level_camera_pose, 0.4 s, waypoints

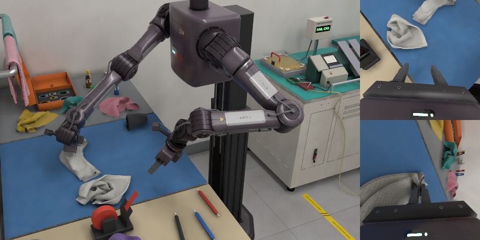R -454 935 1436, -11 62 78, 14 -76 63, 7. L -92 852 1148, -53 82 20, 35 0 94, 59. Base. Camera 1744, 0 50 86, 100 1 0
R387734609489562578514424563007 L477713537447582520535500594059 B500500500

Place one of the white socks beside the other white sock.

R387733610489562577514424563025 L477713537446582520534500594059
